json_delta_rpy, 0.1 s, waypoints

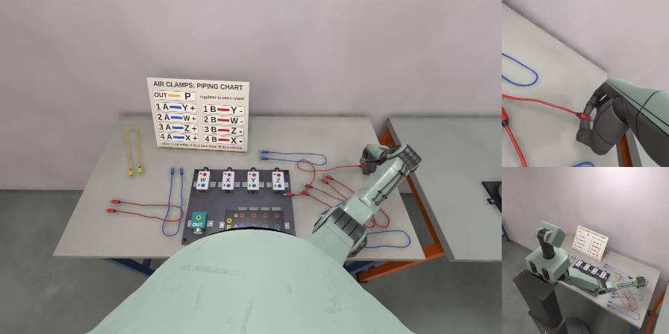R 629 -474 38, 0 0 -100, 97 -23 0, 0, tips 23 42 128, 25 68 130, 8 54 76, -14 52 68. Base. Head 0 56. Camera 101 0 822, 56 0 -83, 0 -100 0

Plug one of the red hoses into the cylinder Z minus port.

{"arm": {"position": {"x": -5.0, "y": 8.7, "z": 34.7}, "rotation": {"roll": 0.4, "pitch": -0.1, "yaw": 0.7}, "thumb": {"thumb_x": 1.0, "thumb_y": 9.1, "thumb_z": -3.7}, "index": {"index_x": 1.5, "index_y": -9.7, "index_z": -5.4}, "middle": {"middle_x": 0.0, "middle_y": -0.4, "middle_z": 0.2}, "ring": {"ring_x": 0.0, "ring_y": 0.1, "ring_z": 0.0}}, "base": {"forward": 0.1, "left": 0.0, "turn_left": 0.0}, "head": {"pan": -0.2, "tilt": 0.0}}
